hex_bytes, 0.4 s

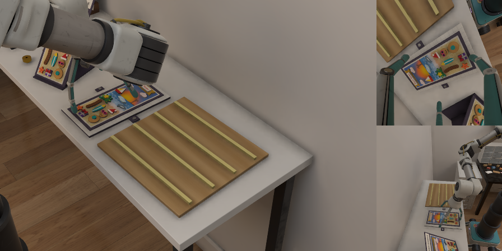R -232 869 1173, 18 97 14, -93 12 36, 175, tips 0 -96 200, 83 48 200, -83 48 200. Base. Camera 925, 0 65 76, 100 0 0

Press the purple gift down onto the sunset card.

8027FE85A800800800000800800800800800800800800800800800800
